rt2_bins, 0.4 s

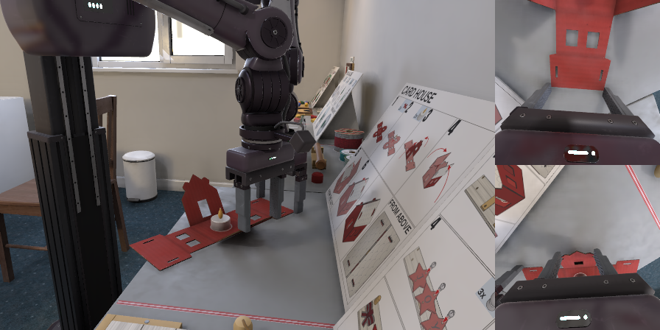R 551 -48 59, 0 0 -100, -20 -98 0, 63. L 483 134 12, 0 0 -100, -98 21 0, 101. Base. Camera 838 -504 310, -54 79 -29, 82 57 1

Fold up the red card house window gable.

0 101 134 147 128 128 128 114 128 128 128 128 128 128 25 128 128 128
